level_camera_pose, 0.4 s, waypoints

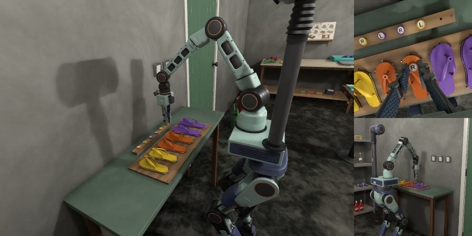R -87 503 991, 0 100 0, 47 0 88, 21. Base. Camera 612, -2 44 90, 100 6 0
R478626498500600500547500588021 B500500500

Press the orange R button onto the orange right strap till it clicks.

R480630492500600499546500589000
